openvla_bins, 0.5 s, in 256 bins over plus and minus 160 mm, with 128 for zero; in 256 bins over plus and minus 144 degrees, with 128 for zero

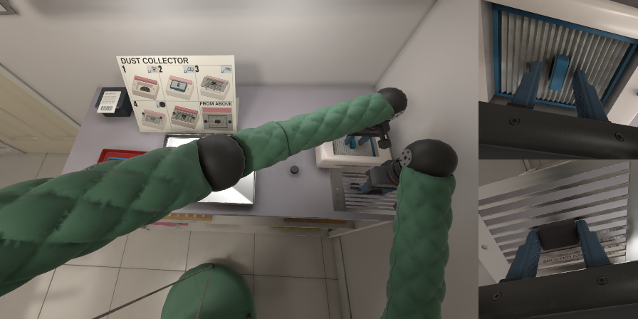R 395 88 626, 6 41 91, -100 -5 8, 43. L 416 -65 775, 5 41 91, -100 -5 8, 38. Base. Camera 775, -6 -42 -91

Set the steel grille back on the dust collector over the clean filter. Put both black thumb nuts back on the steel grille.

128 128 128 128 128 128 77 126 117 103 128 128 128 88 128 128 128
